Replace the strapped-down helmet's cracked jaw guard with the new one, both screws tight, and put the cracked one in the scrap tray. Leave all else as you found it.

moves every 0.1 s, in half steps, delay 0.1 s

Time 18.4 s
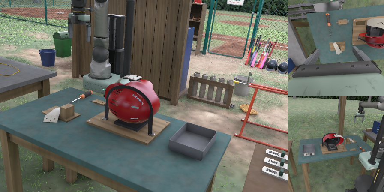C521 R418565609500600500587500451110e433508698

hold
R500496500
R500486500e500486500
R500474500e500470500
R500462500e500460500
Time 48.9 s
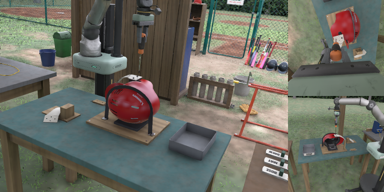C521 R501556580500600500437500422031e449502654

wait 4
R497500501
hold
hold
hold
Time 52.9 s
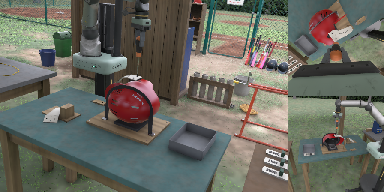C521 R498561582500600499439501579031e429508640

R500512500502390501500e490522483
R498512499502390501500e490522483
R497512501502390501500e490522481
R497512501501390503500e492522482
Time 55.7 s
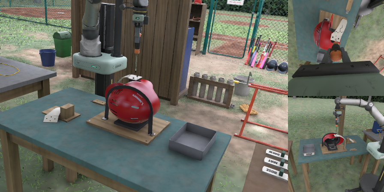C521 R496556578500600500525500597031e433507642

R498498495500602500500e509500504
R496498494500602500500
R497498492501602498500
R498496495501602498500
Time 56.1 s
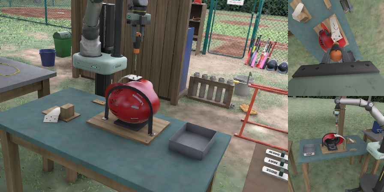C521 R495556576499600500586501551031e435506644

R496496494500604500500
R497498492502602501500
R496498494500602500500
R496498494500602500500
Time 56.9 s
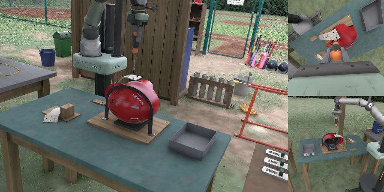C521 R494554574500600500552500415031e441505647

R498504495500602500500
R501504498500600500500
R500504500500592500500
R500506500500580500500
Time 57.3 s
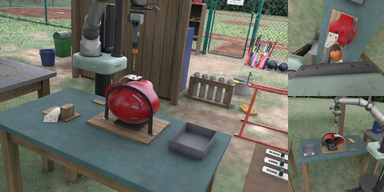C521 R494555573500600500478500403031e443505648

R500504500500556500500
R500502500500534500500
R500500500500516500500
hold
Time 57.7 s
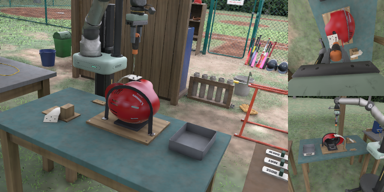C521 R494556573500600500437500422031e445504649

hold
R498500499
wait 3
R500510500
R502518501
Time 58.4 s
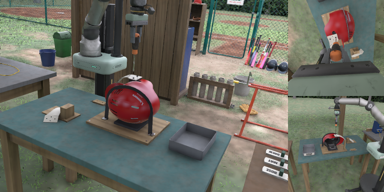C521 R493556573500600500436500423031e445504649

R503522499
R501520498
R500520500
R500516500500494500500
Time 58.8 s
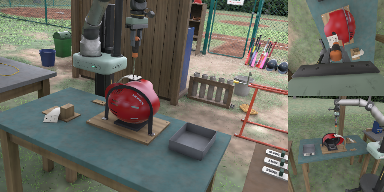C521 R494560573500600500436500423031e445504649

R500512500500456500500
R501512498502414501500
R500510500502396501500
R500510500500392500500e482506486
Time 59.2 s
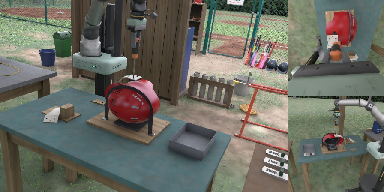C521 R494561573500600500464500407031e444504648

R499510502500390500500e480506485
R500510500502390501500e484508487
R500510500502392501500e486508488
R499510502502392501500e486508488
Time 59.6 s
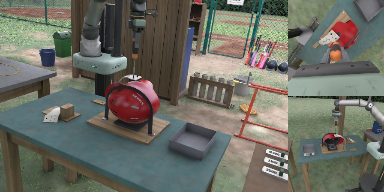C521 R494561573500600499544499410031e440505646

R499510502500392500500e486508488
R499510502502392501500e486508488
R498510499501390503500e486510486
R497510501501390503500
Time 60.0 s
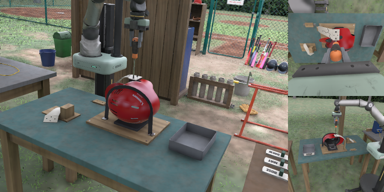C521 R494561573501600499595499469031e437506644

R497510501502392501500
R498510499502392501500
R498510499501392503500
R498510499501392503500
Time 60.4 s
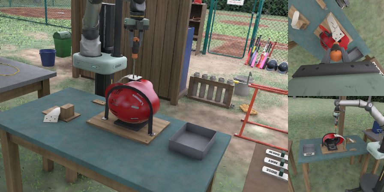C521 R494561573501600499587500549031e434508642

R498510499501392503500
R498510499501390503500e487518484
R496510498499390502500e485516483
R496510498502392501500e486516486
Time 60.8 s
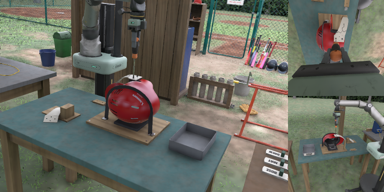C521 R494561573500600499524500597031e432510639

R496510498501392503500e491516485
R498510499499392502500e493516486
R498510499499392502500e492516488
R499510497501392503500e495518487
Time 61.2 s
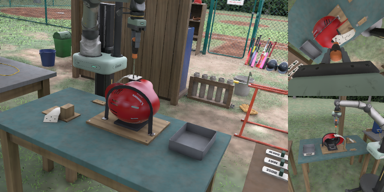C521 R494561573501600499446501584031e429513637

R499510497501392503500e495516487
R498510499499390502500e492514488
R498510499500392500500e492518488
R499510497501392503500e496520488
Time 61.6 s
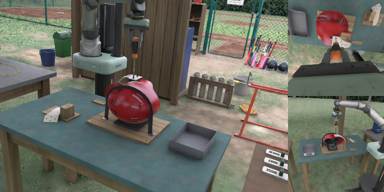C521 R494561573500600499402501518031e428516634

R501510498501392503500e496518488
R498510499499398502500e494514489
R498510499500436500500
hold
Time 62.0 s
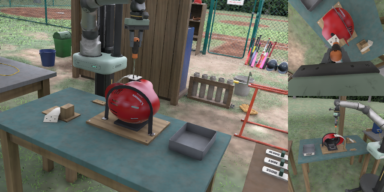C521 R494561573500600499418500443031e427519632

R498510499501496503500
hold
hold
R498494499
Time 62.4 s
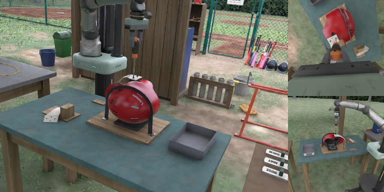C521 R494561573501600499424500435031e427519632

R493476501502506501500
R469446511499530497500
R444424520498554495500
R429424525499568493500
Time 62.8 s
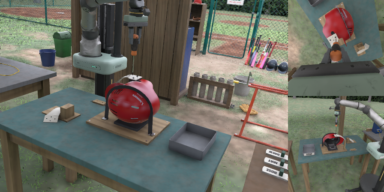C521 R491556574501600500418501443031e425516634

R425442526499572491500
R420476528499572491500e409448549
R416508531502574490500
R414538532504574491500
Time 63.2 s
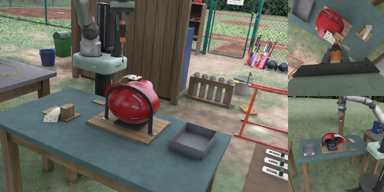C521 R475544580506600496400506492031e407503644

R411558533505572489500
R414570530505572489500
R421576529505574487500
R432584524507574488500
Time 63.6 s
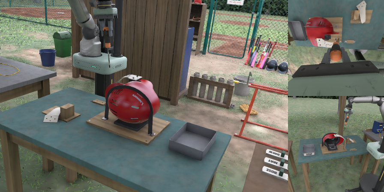C521 R455556586512599493413514547031e389494659

R437590522507572488500
R448596518510572487500
R456602517510572487500
R463608511510572487500
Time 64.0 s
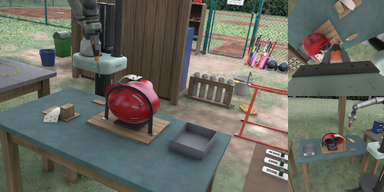C521 R442575592518598490453517587031e383490669

R468610511510572485500
R468612511511570483500
R469610511513568484500
R472598510512562486500
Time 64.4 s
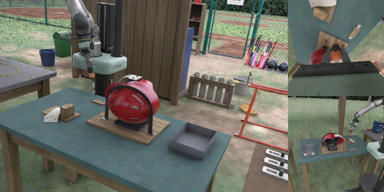C521 R434600594523596487507512599031e383492666

R477582508511552489500
R484556507507536492500
R490534504504520495500
R492526503503510497500
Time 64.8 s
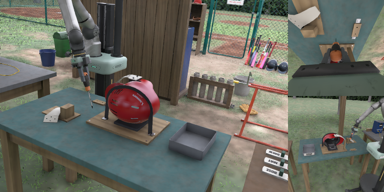C521 R429618596526595485545502589031e382497659

R491524505
R472528515502500505500
R449532529504498510500
R433542537507500514500
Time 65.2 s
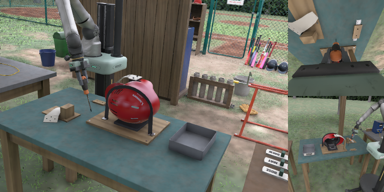C521 R426624598526595485549500587032e381499657

R434548536509500515500
R438552535509500515500
R442556532509500515500
R449562529507498514500
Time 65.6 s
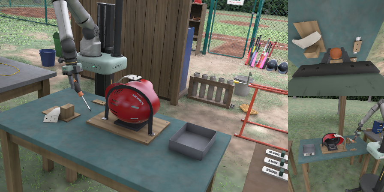C521 R412633605517598490549500587032e380500656

R455566525507498514500
R464564520507500514500
R472560515507500514500
R481554510506500511500
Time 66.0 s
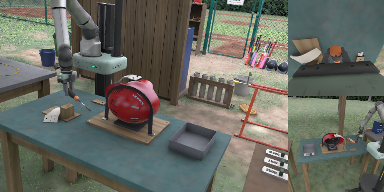C521 R402647611509600496549500587032e384506647

R486550507504500510500
R491540505503500508500
R494530504503500508514
hold
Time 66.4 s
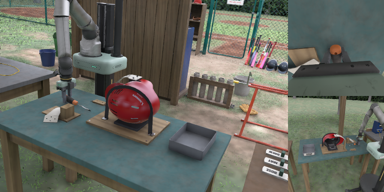C521 R399658613502600499549500587032e390513639

R499504502
hold
hold
hold
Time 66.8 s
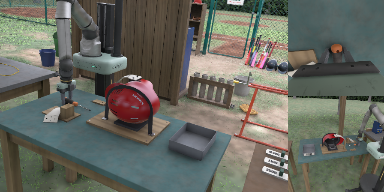C521 R398660613500600500549500587046e393514637

R501482498500502500500
R505460498500506500500
R519438495500520500500
R532424489500538500469
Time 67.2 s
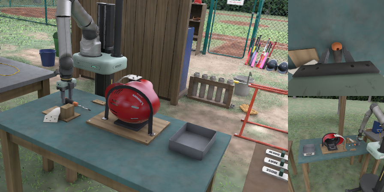C521 R399656613500600500551500586046e392511640

R550416484501560498500e527442545
R564410481501576498500e543444548
R574408478502584501500e558446548
R576406477502588501500e564450550
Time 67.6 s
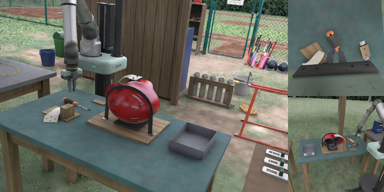C521 R409638610500600500582500558015e399498650

R574406476500588500500
R574406478501588498500
R576406477501588498500
R577410475500588500500
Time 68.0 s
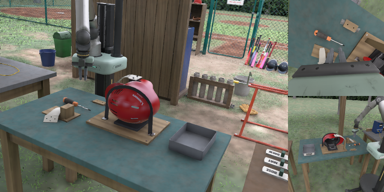C521 R426617605500600500600500494015e413488661

R580418474500590500500
R584428474500590500500
R589442473500590500500
R594454471500590500500
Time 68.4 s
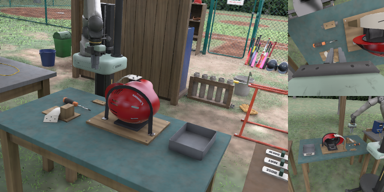C521 R443598599500600500574500433015e424485668

R599470469500588500500
R604482467500588500500
R609496466500590500500
R614506464500590500500
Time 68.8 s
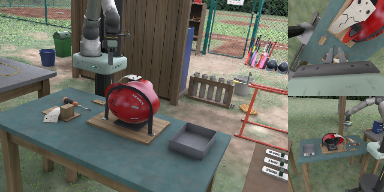C521 R465591592499600500515500401015e436488666

R616512463498590499500
R611516465498588499500
R589528473498582499500
R560540481500572500500
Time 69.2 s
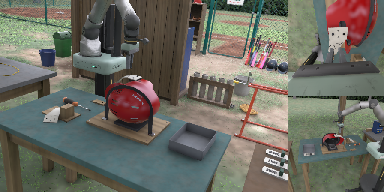C521 R490593584499600500450500413015e453500659

R530530491500542500500
R509510495498514499500
hold
hold
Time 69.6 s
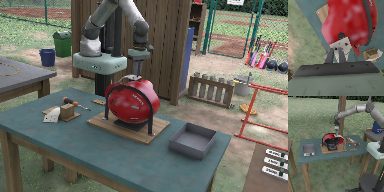C521 R499598582499600500424500435015e460507656

hold
hold
hold
R502506501
R502512501
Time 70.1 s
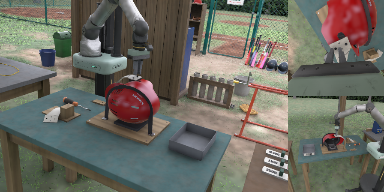C521 R498598582500600500424500435015e460506657

R502514501
R500512500
hold
R500502500500492500493
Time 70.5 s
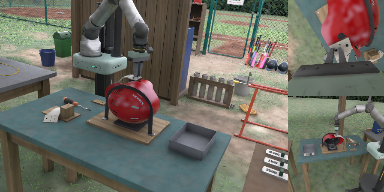C521 R499601582500600500424500435015e461507656

R500500500500456500500
R500500500500416500500
R500500500500398500497
R500500500500394500500
